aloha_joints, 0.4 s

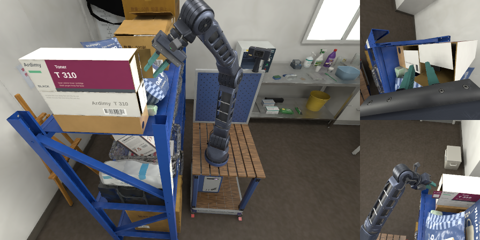R joints 23 -3 -10 55 -30 93 123, 489 -451 1774, 14 -68 -72, 15 -70 70, 28. Camera 1051 -310 2040, -75 -6 -66, -6 100 -2
[0.410, -0.047, -0.175, 0.954, -0.519, 1.620, 2.153, 0.25]

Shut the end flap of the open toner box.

[0.407, -0.177, -0.188, 1.074, -0.533, 1.617, 2.130, 0.25]
